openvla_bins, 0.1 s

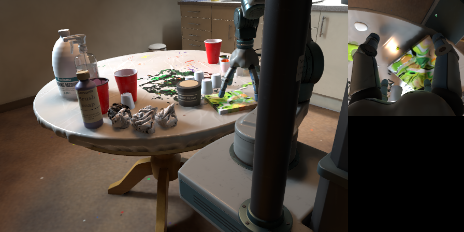R 264 -104 1067, 7 89 45, -93 22 -31, 160, tips 0 -93 158, 93 0 158, 0 93 158, -93 0 158. Camera 446, -7 -89 -45

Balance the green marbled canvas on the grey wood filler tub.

117 131 123 129 133 130 255 128 128 128 128 128 128 128 128 128 128 128 128
